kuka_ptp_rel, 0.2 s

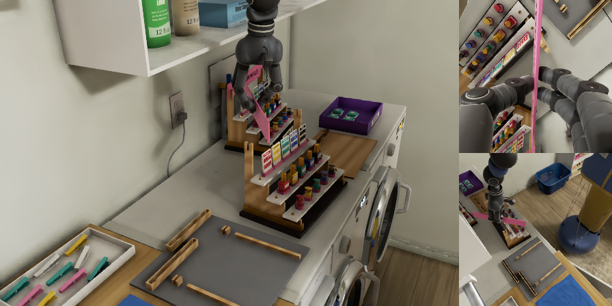R joints 120 14 -123 77 -73 25 111, 935 -93 326, 13 -8 -99, 77 63 5, 0, tips 0 -11 176, 15 9 178, -15 11 177. Torso joints 738. Camera 431 815 720, 48 -75 -46, -85 -53 -4

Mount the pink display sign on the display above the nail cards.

PTP_REL {A1 0.32, A2 1.05, A3 -1.74, A4 -0.25, A5 -1.37, A6 0.90, A7 11.20}
SET_torso({t1 1.0})
